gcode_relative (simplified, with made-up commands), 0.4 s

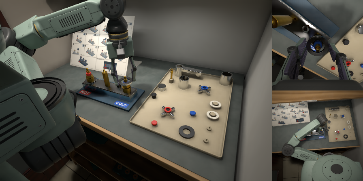R 538 69 106, 0 0 -100, 70 -71 0, 54. Base. Camera 190 -288 403, 61 53 -59, 61 -79 -9

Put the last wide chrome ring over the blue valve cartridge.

G91 G1 X0.0 Y0.1 Z-16.2 A0.0 B0.0 C0.0 S48.0
